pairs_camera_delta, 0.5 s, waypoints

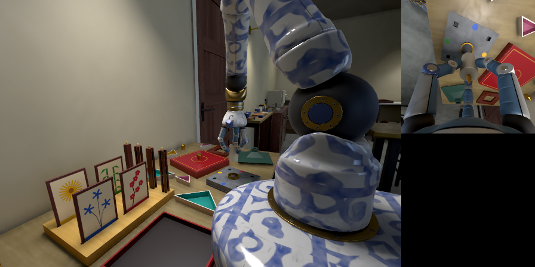R 126 58 684, 1 97 25, -62 -19 76, 30, tips 0 -21 146, 20 12 146, -21 13 146. Base. Camera 364, -3 -97 -23

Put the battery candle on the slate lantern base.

position x=+1 y=+22 z=+4 rotation rx=-0.4 ry=+0.1 rz=-0.3 grip=-15 thumb thumb_x=+0 thumb_y=+6 thumb_z=-2 index index_x=-7 index_y=-3 index_z=-3 middle middle_x=+7 middle_y=-6 middle_z=-3 | base forward=+0 left=-1 turn_left=+0.0
